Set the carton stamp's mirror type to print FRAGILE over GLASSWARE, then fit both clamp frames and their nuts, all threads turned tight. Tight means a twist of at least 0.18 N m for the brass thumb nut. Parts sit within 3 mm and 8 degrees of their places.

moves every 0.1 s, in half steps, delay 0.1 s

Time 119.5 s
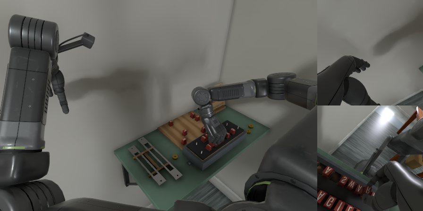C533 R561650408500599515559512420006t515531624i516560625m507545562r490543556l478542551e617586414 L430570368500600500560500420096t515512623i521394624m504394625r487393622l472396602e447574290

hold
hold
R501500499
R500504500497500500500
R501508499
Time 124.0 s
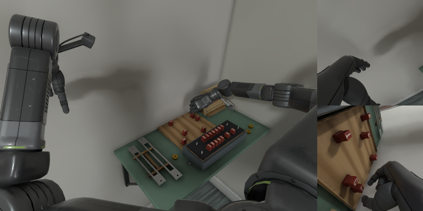C533 R551660480464579550418500442014t515527624i515568626m506543574r490541566l479539560e624594411 L430570368500600500560500420096t515512623i521394624m504394625r487393622l472396602e447574290

hold
hold
R497496497
R496496496
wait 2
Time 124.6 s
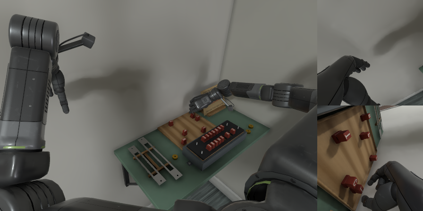C533 R551660480464579550418500442014t515527624i515568626m506543574r490541566l479539560e624594411 L430570368500600500560500420096t515512623i521394624m504394625r487393622l472396602e447574290

hold
R501510499i500498499
R501522499t501505499i501493498m500500499r500500499l500500499
R500528497t500501500i500498500m500501500r500499500l500499500
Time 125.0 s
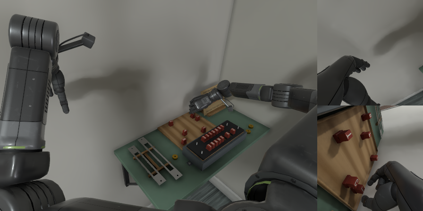C533 R551662480464579550418500442013t515527624i515567625m506543574r490541566l479539560e623594411 L430570368500600500560500420096t515512623i521394624m504394625r487393622l472396602e447574290

R500522497t500505499i500495499m500500499r500500499l500500499
R500512497t501509498i501492498m500500497r500500497l500500497
Rt500499501i500501501m500500501r500500501l500500501
Rt500499500i500500501m500500501r500500501l500500501
